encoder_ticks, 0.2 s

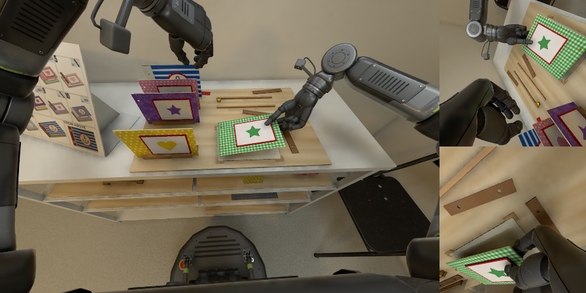R joints 98 56 -87 91 128 -89 112, 454 -178 931, -32 91 -27, -7 -31 -95, 0, tips 14 40 123, 24 52 126, 7 54 125, -10 43 56, -22 42 51. L joints 105 28 -60 100 83 -86 -29, 517 42 1095, 55 16 -82, -3 99 16, 9, tips 15 -35 124, 21 -59 126, 4 -59 125, -12 -60 122, -28 -62 109. Torso joints 197. Base. Head -3 47. Camera 142 -5 1270, 57 -4 -82, -5 -100 1
3163,2686,1061,3086,3501,1038,3323,0,14,40,123,24,52,126,7,54,125,-10,43,56,-22,42,51,3248,2363,1371,3186,2995,1074,1717,9,15,-35,124,21,-59,126,4,-59,125,-12,-60,122,-28,-62,109,197,0,0,2048,2013,2583

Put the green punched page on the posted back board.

3163,2684,1060,3084,3501,1036,3324,0,21,74,105,18,33,116,5,36,114,-11,42,56,-22,42,51,3248,2363,1371,3186,2995,1074,1717,10,15,-35,124,21,-59,125,4,-59,125,-12,-60,122,-28,-62,109,197,0,0,2048,2013,2583
